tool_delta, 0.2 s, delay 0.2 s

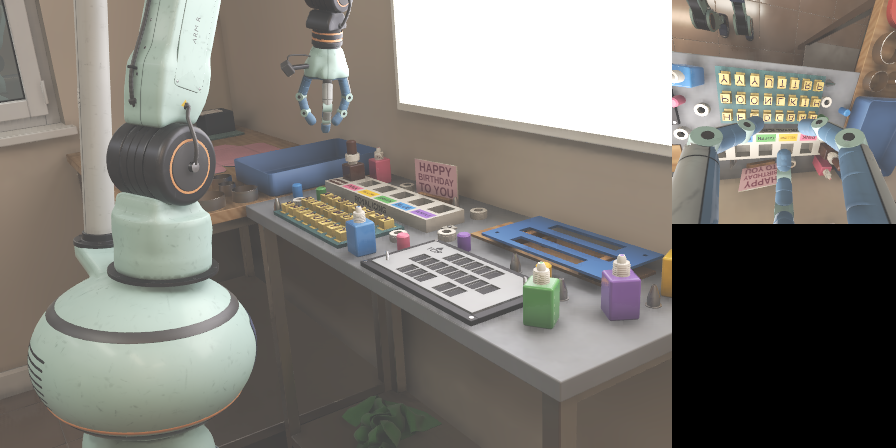R -46 249 1429, -13 98 13, -7 -14 99, 43, tips 0 -35 147, 23 14 147, -23 14 147. Base. Camera 471, -3 31 95, 100 9 0

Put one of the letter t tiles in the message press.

R507498529495503513484t500513499i493496498m507496498 B500500500
